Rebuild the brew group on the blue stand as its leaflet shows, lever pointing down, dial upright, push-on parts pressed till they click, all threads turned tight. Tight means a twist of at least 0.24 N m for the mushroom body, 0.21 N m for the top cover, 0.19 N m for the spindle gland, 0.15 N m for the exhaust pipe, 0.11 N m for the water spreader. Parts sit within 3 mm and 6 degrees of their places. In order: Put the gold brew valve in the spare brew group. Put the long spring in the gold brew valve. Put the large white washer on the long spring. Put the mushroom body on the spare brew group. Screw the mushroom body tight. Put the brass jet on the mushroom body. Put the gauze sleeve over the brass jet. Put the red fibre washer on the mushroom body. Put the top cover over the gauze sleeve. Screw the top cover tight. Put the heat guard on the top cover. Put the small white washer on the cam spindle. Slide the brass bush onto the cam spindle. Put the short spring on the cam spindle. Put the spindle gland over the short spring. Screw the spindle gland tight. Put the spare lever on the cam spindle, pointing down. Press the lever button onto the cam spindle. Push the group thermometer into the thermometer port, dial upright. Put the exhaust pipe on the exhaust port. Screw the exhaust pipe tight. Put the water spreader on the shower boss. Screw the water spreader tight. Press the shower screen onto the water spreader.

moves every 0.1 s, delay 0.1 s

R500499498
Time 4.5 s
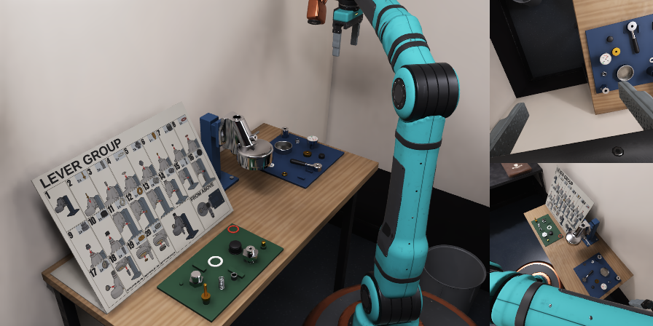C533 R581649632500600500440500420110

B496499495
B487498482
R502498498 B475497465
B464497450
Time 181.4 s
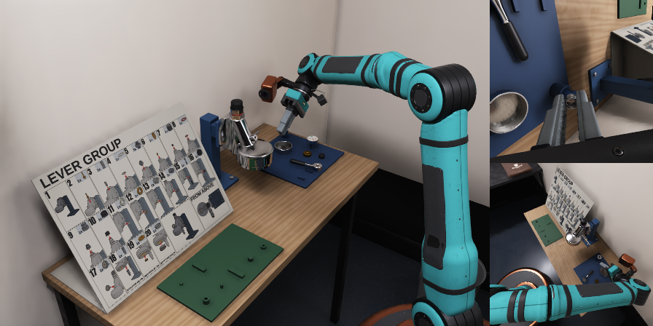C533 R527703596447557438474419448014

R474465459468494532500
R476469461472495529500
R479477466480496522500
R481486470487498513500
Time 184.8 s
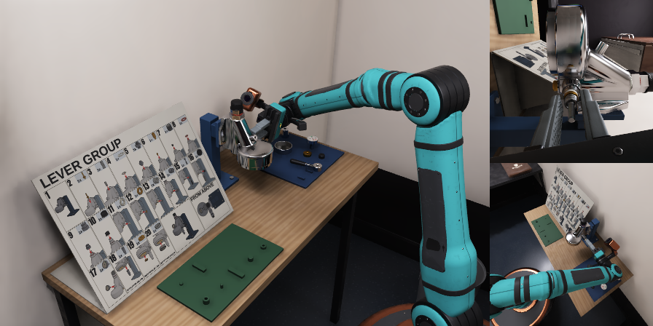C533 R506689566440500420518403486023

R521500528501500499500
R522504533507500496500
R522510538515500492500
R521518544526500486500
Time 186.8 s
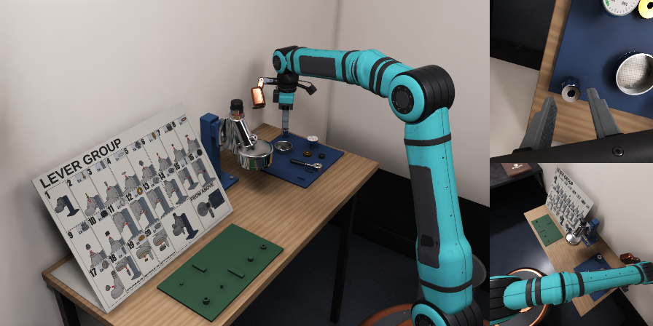C533 R536718635500600500488500401038

hold
hold
hold
R500504499500495500500
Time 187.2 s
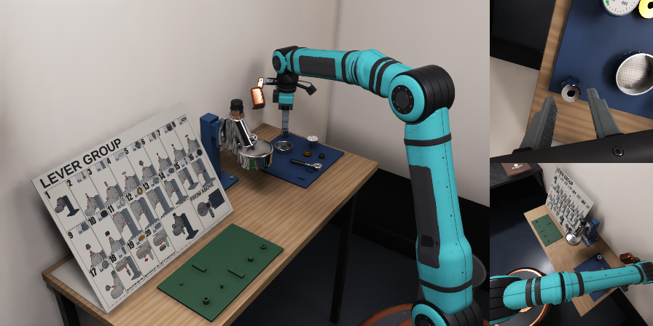C533 R536718635500600500488500401038

R500510500500490500500
R500514500500486500500
R500515500500487500500
R501513499500491500500
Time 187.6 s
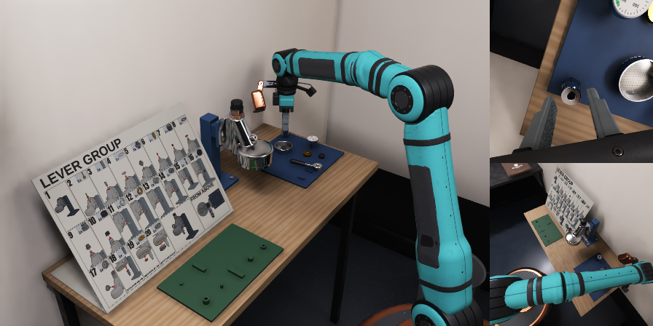C533 R536721636500600500499500400038

R501510499
R500506499
hold
hold
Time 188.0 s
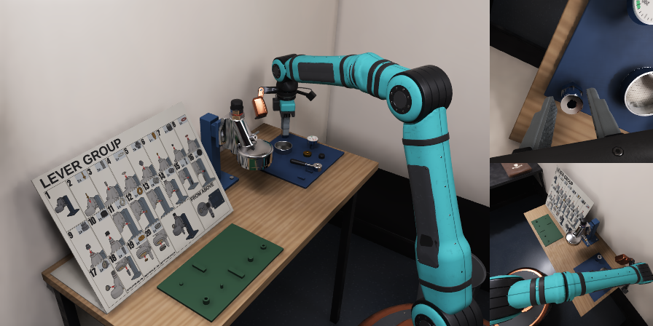C533 R536725636500600500505500400038

hold
R501499499500500500462
hold
hold
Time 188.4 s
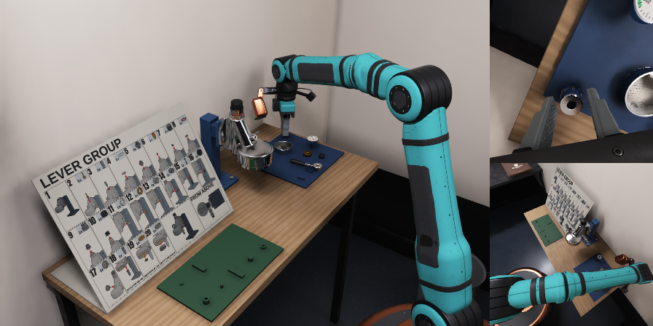C533 R536725636500600500505500400024

hold
hold
hold
hold
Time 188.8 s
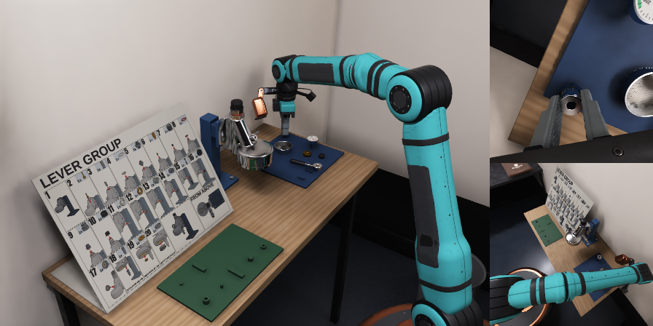C533 R536725636500600500505500400024

hold
hold
hold
hold
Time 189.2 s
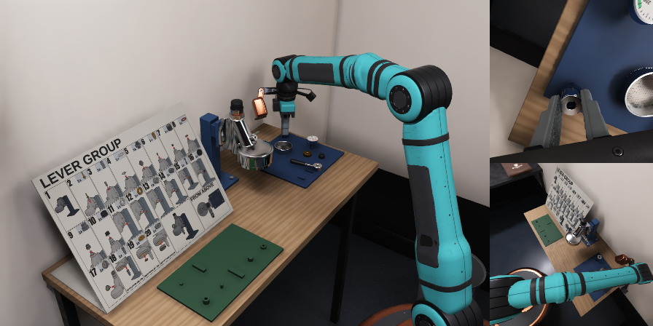C533 R536725636500600500505500400024

hold
hold
hold
hold
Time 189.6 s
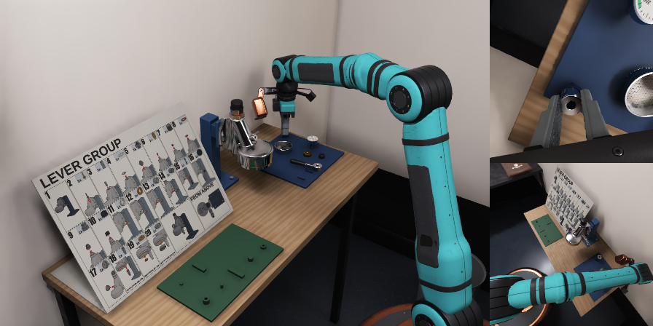C533 R536725636500600500505500400024

hold
hold
hold
hold
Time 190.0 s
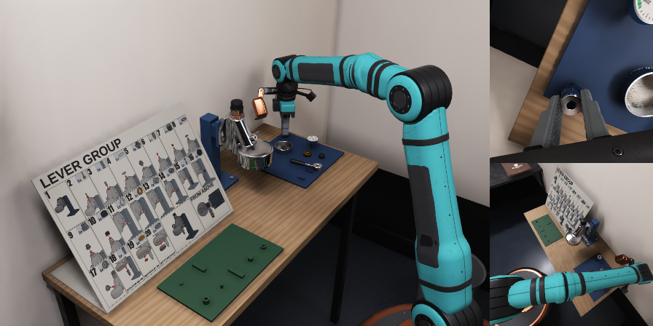C533 R536725636500600500505500400024

R500490498
R499482496499498502500
R495476487495494509500
R491475476490488517500
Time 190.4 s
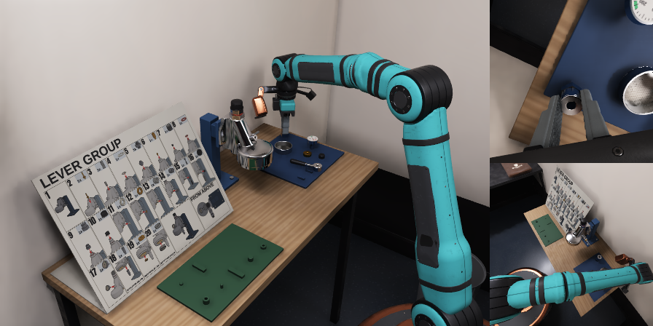C533 R536722635499600499507499400024

R486474464485481526500
R482472455482476534500
R480470449480474539500
R481469447479473541500
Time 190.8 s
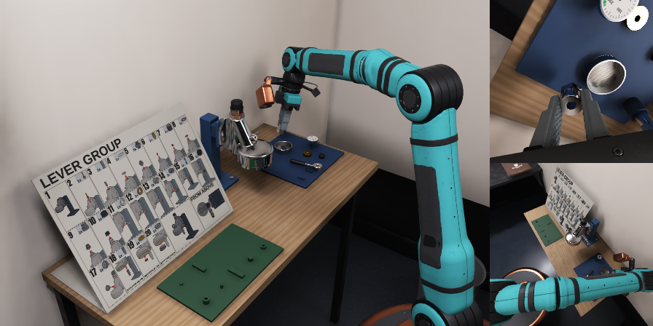C533 R531714623471593479531488406024

R481468447480473543500
R483467448481474544500
R484467449483476546500
R485467451483478547500
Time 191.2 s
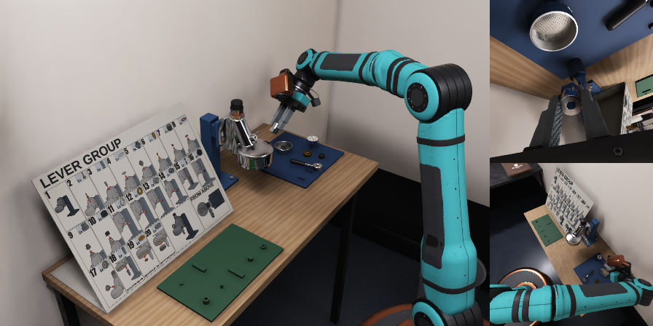C533 R525703605443563447563492423024

R486467451484479548500
R488468453485481547500
R488473457488485540500
R487480462491489530500
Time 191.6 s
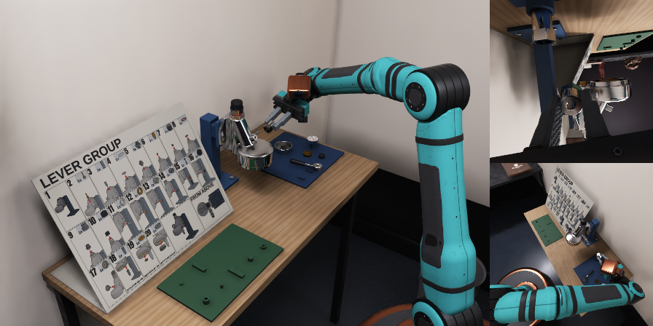C533 R520693589436518425577520439024

R486488469495494518500
R486494474
R487498479
R487499481
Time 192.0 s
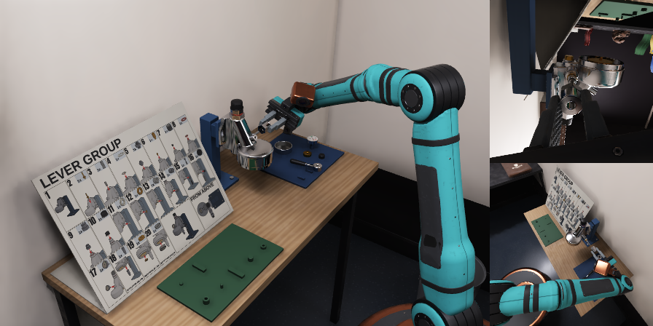C533 R515689578440500420576533443024

R488499483
R489499483
R489499483
R489499484
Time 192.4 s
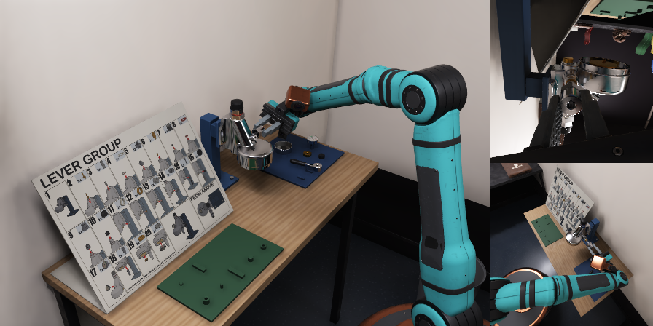C533 R511689573440500420576533443024

R491499487
R494499491
R497499495
hold
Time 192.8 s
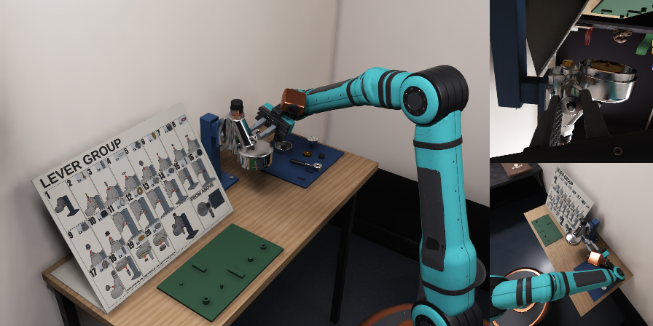C533 R508689569440500420576533443024

hold
hold
R499498497
R497498495
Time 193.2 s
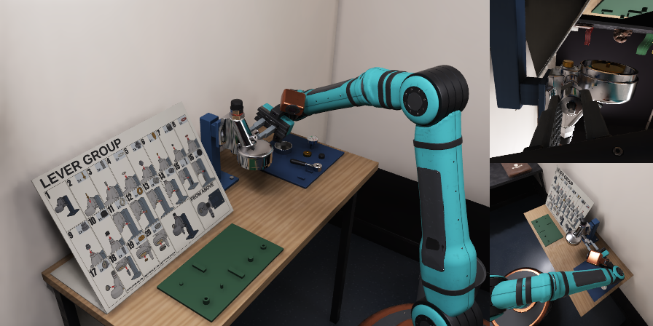C533 R508689568440500420576533443024

R497498493
R497499494
hold
hold
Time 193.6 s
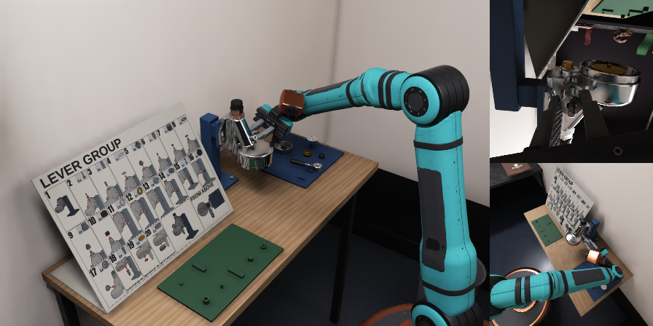C533 R506689567440500420576533443024

hold
R500498498
R499498497498500497500
R499499497486500482500
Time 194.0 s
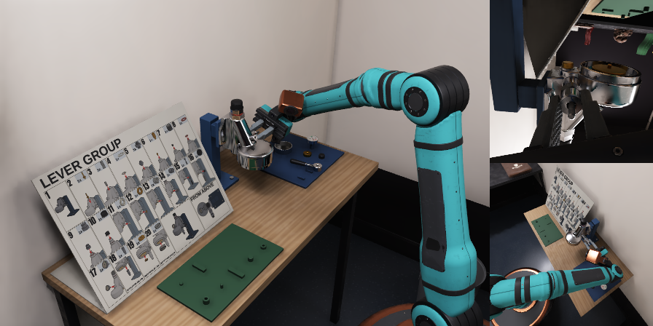C533 R506689566440500420576532443024

R499499498473500465500
R499499499464500452500
R499499499460500448500
R500499499459500446500
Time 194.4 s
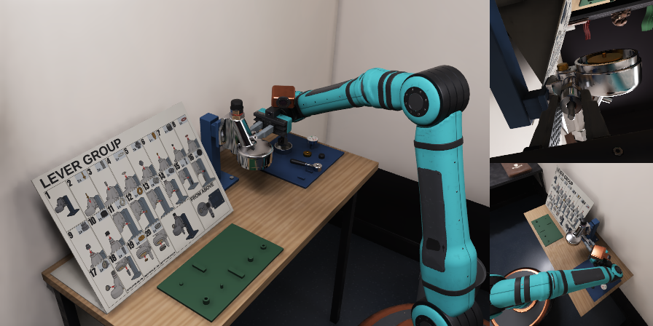C533 R506689566440500420579482441024

R500499499459500446500
R500499498459500446500
R500499498460500446500
R500499498459499446500
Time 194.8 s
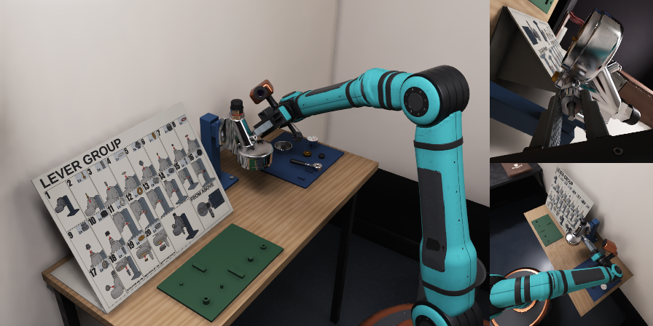C533 R506689566440500420551423462024

R500499498459499446500
R500499498459499446500
R500499498460500446500
R500499498464500452500
